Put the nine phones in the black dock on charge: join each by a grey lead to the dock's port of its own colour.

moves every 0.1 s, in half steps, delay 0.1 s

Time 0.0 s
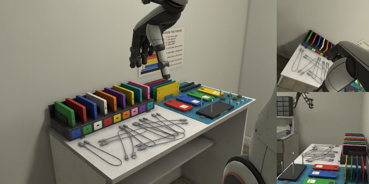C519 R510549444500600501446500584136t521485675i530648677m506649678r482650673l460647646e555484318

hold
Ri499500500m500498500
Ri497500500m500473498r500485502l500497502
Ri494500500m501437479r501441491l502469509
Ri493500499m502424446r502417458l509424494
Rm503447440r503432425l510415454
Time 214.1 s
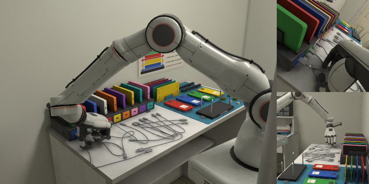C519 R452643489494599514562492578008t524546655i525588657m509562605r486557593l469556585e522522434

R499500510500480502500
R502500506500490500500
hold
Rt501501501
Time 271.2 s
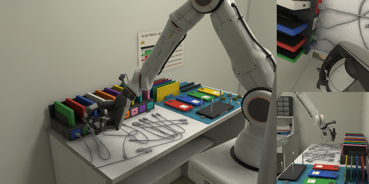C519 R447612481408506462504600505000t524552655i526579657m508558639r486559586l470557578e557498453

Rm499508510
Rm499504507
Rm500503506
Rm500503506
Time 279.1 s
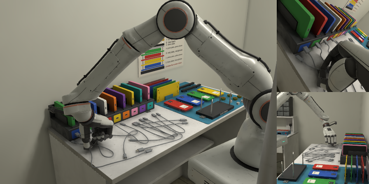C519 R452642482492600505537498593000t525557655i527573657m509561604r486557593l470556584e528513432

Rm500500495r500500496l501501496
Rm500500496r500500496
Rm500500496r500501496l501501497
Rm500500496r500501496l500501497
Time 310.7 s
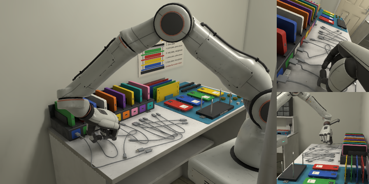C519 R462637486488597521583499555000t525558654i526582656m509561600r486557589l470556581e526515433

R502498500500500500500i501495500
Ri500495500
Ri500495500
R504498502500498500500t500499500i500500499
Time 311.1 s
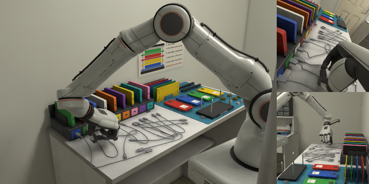C519 R462637486488597521583498555000t525559655i526577657m509562605r486557594l470555585e526515433

R505500514498492500500t500496500i500504499
R506502525494486498500t500491500i499508499
R510502531492482497500t500489500i499509500
R508500531494482498500i499506500
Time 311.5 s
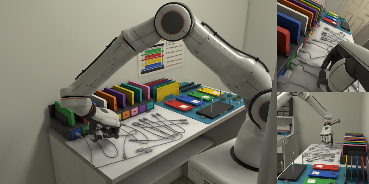C519 R462638490488598517579499561000t525552655i526583656m509562605r486557594l470555585e527515435

R506500527496486498500
R505500518496490498500
hold
R504498502
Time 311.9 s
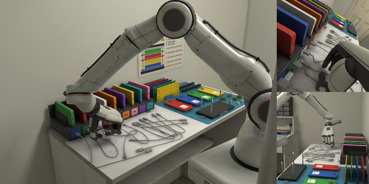C519 R463638495488599512573500569007t524547655i525587657m509562605r486557594l470555585e529513438

hold
hold
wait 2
R502498502
hold
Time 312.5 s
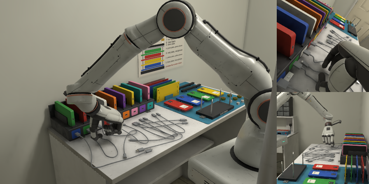C519 R463638495488599513573500569007t524546655i525587657m509562605r486557594l470555585e529513438

hold
hold
R496502506500494502500
R491508511498490502500
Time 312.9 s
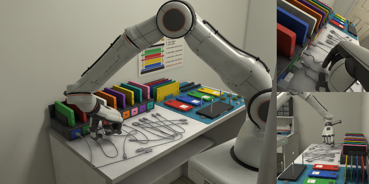C519 R463638495488598513572500569007t524546655i525587657m509562605r486557594l470555585e529513438

R489512511498490502500
R491512509500492504500
R496508504
R502508500500498500500
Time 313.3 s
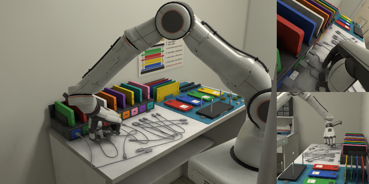C519 R460641497486598511568502574007t524546655i525587657m509562605r486557594l470555585e529514439

hold
R502502500
hold
hold
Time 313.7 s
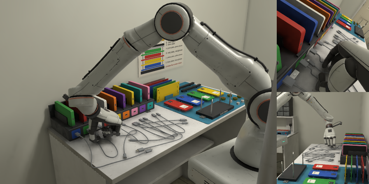C519 R460642497486598511567501574007t524546655i525587657m509562605r486557594l470555585e528515439

hold
Rt500507500i500495500
R502500498
Ri500495500
R502500500t500503500i501495500
Rt500502500i501495500
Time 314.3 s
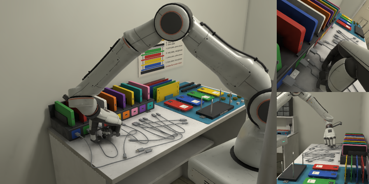C519 R460643497486598511567501574000t525553655i525582657m509562605r486557594l470555585e528515439

Rt500503500i501495500
Rt500504500i500495500
Rt500504500i500496500
Rt500500499i500499499
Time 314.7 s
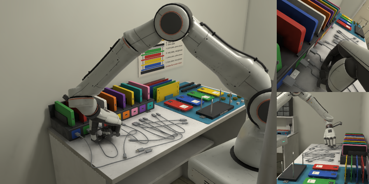C519 R460643497486598511567502574000t525556655i527577657m509562605r486557594l470555585e528515439

Rt500504497i501495497m500500498r500500498l500501498
Rt501507496i502492496m500499495r500500496l501500496
Rt501508497i502491496r500500496l501501496
Rm500500495r500500496l501501496
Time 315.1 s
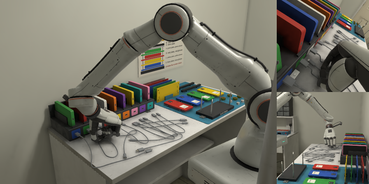C519 R460643497486598511567501574000t525557654i527575657m509561603r486557592l470556583e528515439

R504498498t501509496i501491495m500500495r500500496l501501496
R506496496r500501496
R509492493m500500496r500501496l500501497
R519492485500502500500t501509495m500500496r500501496l500501497
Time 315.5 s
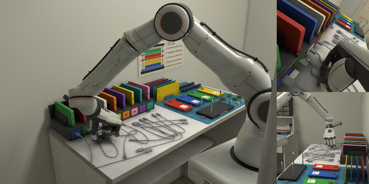C519 R461643497486598511567501574000t525557655i527575657m509561597r486557586l470557578e528515439

R530492478498504498500t501510495i502490494m500500496r499501496l500501497
R538496471m500501496r499501497l500501497
R541498469498504498500r499501497
R538498471498504496500t501511495i501489494m500502498r500502498l500501498
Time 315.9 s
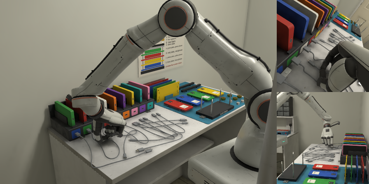C519 R466642493487599510569501573000t525557655i527575657m509561592r486558582l470558574e531511437

R534498475t501511494i501489493m500502498
R523498484500502498500r500502499
Rr499502499
hold
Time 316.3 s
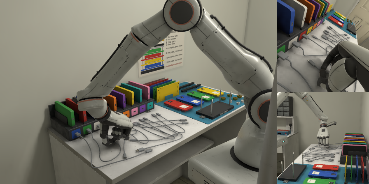C519 R473642487489599510570500571000t525558655i526575657m509564589r486560580l469559572e533508435

hold
hold
R503500492498494498500
R503502484498488498500
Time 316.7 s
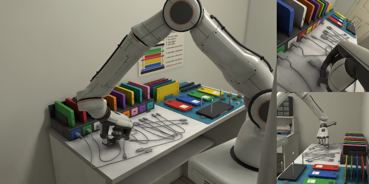C519 R473642487489599510570500571000t525558655i526575657m509564589r485561579l469559572e533508435

R505502482500486500500
R505500484500488500500
R505498490500492500500
hold
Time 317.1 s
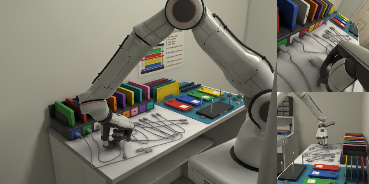C519 R474643484490599508564500577000t525558655i526575657m509564589r485561579l469559572e534507433

hold
hold
Rt501506496i501494495m500500503r500499502l501499502
Rt500496498i500505498m500498510r500499506l501498504
Rt500489500i499512500m500496512r501495510l501497510
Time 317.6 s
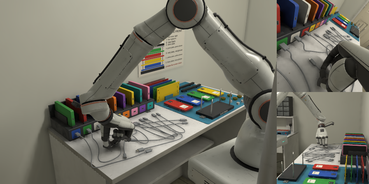C519 R474643484490599508562500578000t525557655i526575657m509564589r485561580l469559573e535506433

Rt500487501i499513501m499499511r500497511l501498506
Rt500491501i499508501m499501507r500499507l500499503
Rm500500503r500500503l500500502
Rm500500502r500500502
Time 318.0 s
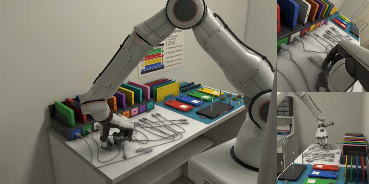C519 R474643484490599508562500578008t525546654i525588657m509562603r486557592l469556581e535506433

Rl501500502
Rl501500502
hold
R502496500
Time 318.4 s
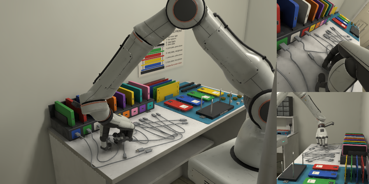C519 R474643484490599508562500578009t525544654i525588657m509561605r486557594l470556583e535506433

R502492500
R500482502
R496476506500502500500
R487476517500512500500
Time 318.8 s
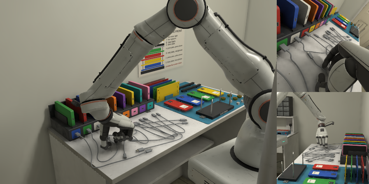C519 R474641484490599508562500578009t525544654i525588657m509561605r486557594l470556584e535506433

R480484528500522500500
R477492530500522500500
R480498526500518500500
R489498515502510502500
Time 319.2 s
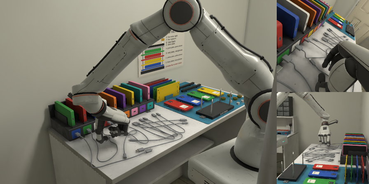C519 R469638489491599510572500570009t525545654i525588657m509561605r486557594l470556584e532509436

R498498506502504502500
hold
hold
R502498500500502500500
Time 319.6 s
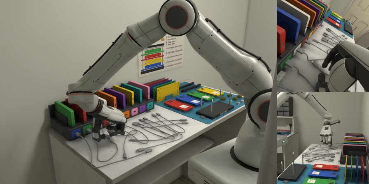C519 R468638491491599511575500566009t525544654i525588657m509561605r486557594l470556584e531511437

R501500510500512498500
R500504520500524496500
R500508524498530494500
R500508524498532494500
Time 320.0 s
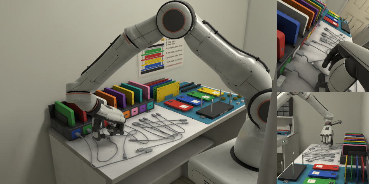C519 R468638493494599511581499559009t525545654i525588657m509561605r486557594l470556584e528515439

R500508524500530496500
R500508522500528496500
R501512512500518498500
R502514504
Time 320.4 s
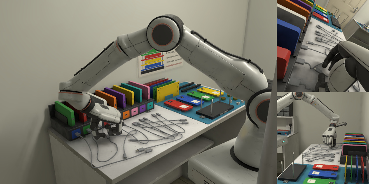C519 R468640498500599511592495539009t525545654i525588657m509561605r486557594l470556584e522525444

R502512500
R502510498
R502508498
Rt500500501
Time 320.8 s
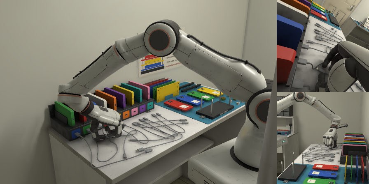C519 R467643499501599512593495536009t525545654i525588657m509561605r486557594l470556584e521527445

R504506500
Rt499500502
hold
Ri499500500
Rt500501502i500497500
R506504498500500496500t500503501i500495500
hold
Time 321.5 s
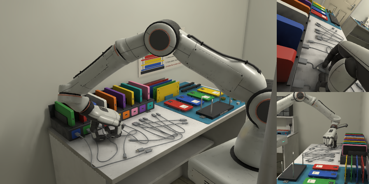C519 R467643499500599512593496536007t524546654i525587657m509561605r486557594l470556584e521527445

R506504500t500503501i501495500
R506504500500498498500t500503501i501495500
Ri501495500
R504502498t500503501i500495500
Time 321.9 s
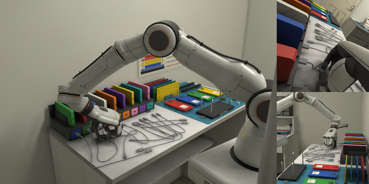C519 R467643499501599511593495537001t524549654i526581657m509561605r486557594l470556584e521528445

Rt500499500i500499499
Rt500501499i500498498r500501499
Rt500503498i500496497m500500496r500500496l500500497
Rt501505498i501495497l501500496
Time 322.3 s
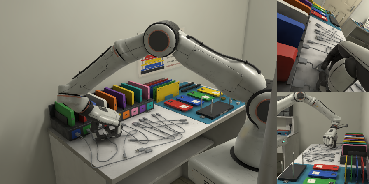C519 R467643499502599512593494537000t525550654i526580656m509561605r486557593l470556584e521528445

R504500500i501495498m500500495r500500496l501501496
Rm500500495r500500496l501501496
Rt500505499r500500496
R504496500m500500496r500501496l500501497
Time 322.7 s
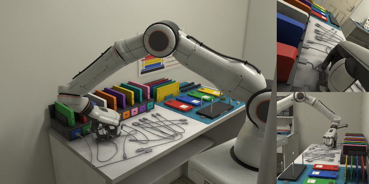C519 R467643499502599512593494537000t525550653i526578656m509562598r486557588l470557578e521528445

R504492498i501495498m500500496r500501496l500501497
R502486496
R497482490t501506498i501494498m500500496r499501496l500501497
R490484479502500502500
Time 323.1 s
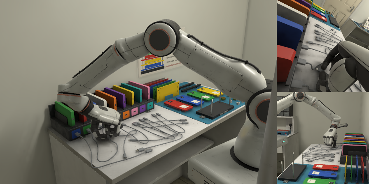C519 R467641499502599512593494537000t524551654i527578656m509562594r486558583l470558575e521527445

R484490471504500504500m500501497r500502498l500501498
R485494467506500504500
R483496465506500504500m500502498r500502499
R483494465506500504500
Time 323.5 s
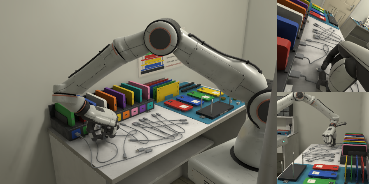C519 R464640492499599515593495537000t524551654i526578657m509563590r486559581l469559573e521526442

R484494469504500504500r499502499
R491496481
hold
hold
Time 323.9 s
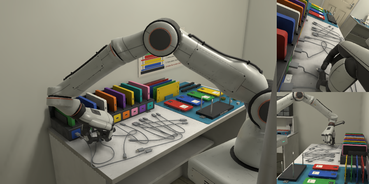C519 R460639487497598517593496537000t524551654i526578657m509564589r486561580l469559573e520526438

hold
R490498497502504500500
R480502496502508498500
R480506496502508498500
